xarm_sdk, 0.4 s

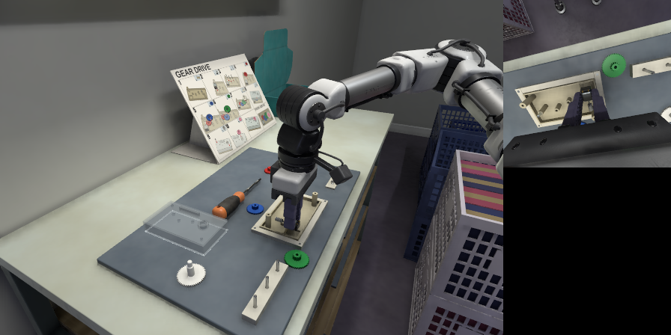R 602 -3 53, 1 -1 -100, -5 100 -1, 19. Camera 422 442 418, 46 -75 -47, -85 -52 0
arm.set_servo_cartesian([602.0, -3.4, 53.1, -179.7, 0.7, -177.3])
arm.set_gripper_position(145)

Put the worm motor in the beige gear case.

arm.set_servo_cartesian([600.7, -2.6, 43.0, -179.6, -0.2, -177.8])
arm.set_gripper_position(0)
